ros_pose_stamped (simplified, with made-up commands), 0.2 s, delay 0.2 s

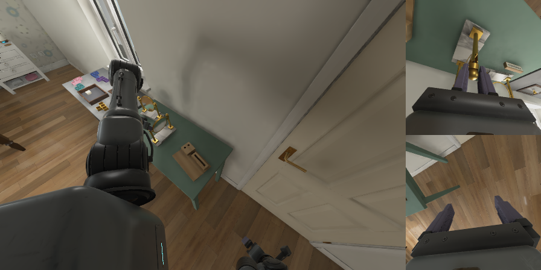R 371 -50 202, 7 17 -98, 38 -91 -13, 94. L -29 777 194, 21 35 -91, -82 58 3, 24. Base. Head 74 54. Camera 180 71 961, 16 57 -81, 96 -27 0
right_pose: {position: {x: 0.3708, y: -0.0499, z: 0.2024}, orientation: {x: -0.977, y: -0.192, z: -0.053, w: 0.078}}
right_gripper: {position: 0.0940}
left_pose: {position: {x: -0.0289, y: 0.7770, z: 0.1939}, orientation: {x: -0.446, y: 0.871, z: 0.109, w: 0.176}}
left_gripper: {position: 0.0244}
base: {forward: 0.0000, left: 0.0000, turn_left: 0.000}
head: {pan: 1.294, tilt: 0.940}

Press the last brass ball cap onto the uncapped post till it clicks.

right_pose: {position: {x: 0.3710, y: -0.0501, z: 0.2024}, orientation: {x: -0.977, y: -0.192, z: -0.053, w: 0.078}}
left_pose: {position: {x: -0.0304, y: 0.7795, z: 0.1918}, orientation: {x: -0.456, y: 0.865, z: 0.103, w: 0.182}}
left_gripper: {position: 0.0003}
head: {pan: 1.292, tilt: 0.940}
